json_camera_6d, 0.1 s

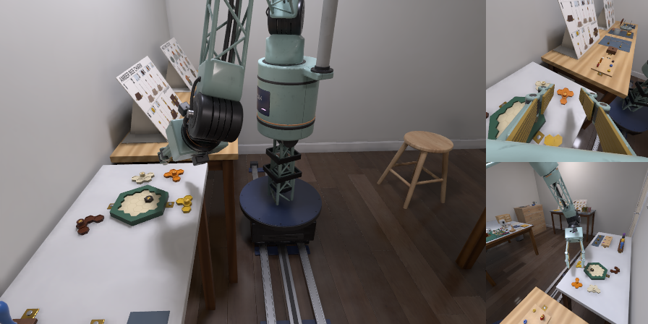R -191 -19 836, -41 19 89, 87 -21 44, 70. Base. Camera 1316, -1 -86 -51
{"arm": {"position": [-0.191, -0.019, 0.836], "rotation": [-0.268, -0.960, 0.081, 0.872, -0.206, 0.444], "gripper": 0.070}, "base": [0.000, 0.000, 0.000]}

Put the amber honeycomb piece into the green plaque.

{"arm": {"position": [-0.208, -0.004, 0.871], "rotation": [-0.278, -0.960, -0.016, 0.858, -0.256, 0.445], "gripper": 0.070}, "base": [0.000, 0.000, 0.000]}
